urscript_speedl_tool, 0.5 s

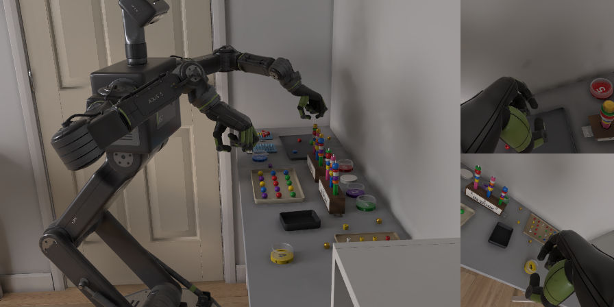R 0 421 1181, 1 100 1, 100 0 -8, 13, tips 17 27 106, 18 67 107, 7 44 74, -10 40 66, -21 39 60. L 281 518 1783, 7 99 -15, -95 2 -30, 7, tips 18 -31 106, 18 -63 108, 6 -43 74, -10 -40 66, -21 -40 59. Base. Camera 660, -1 34 94, 100 4 0

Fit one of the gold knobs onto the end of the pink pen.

speedl(in_tool([0.001, 0.000, 0.000, 0.00, 0.00, 0.00]), a=5) # right
rq_move(220) # right
set_thumb([0.000, 0.000, 0.000]) # right
set_index([0.000, 0.000, 0.000]) # right
set_middle([0.000, 0.000, 0.000]) # right
set_ring([0.000, 0.000, 0.000]) # right
set_little([0.000, 0.000, 0.000]) # right
speedl(in_tool([-0.160, -0.129, 0.064, 0.13, 0.09, -0.71]), a=5) # left
rq_move(237) # left
set_thumb([0.000, 0.000, 0.000]) # left
set_index([0.000, 0.000, 0.000]) # left
set_middle([0.000, 0.000, 0.000]) # left
set_ring([0.000, 0.000, 0.000]) # left
set_little([0.000, 0.000, 0.000]) # left
set_base([0.000, 0.000, 0.000])
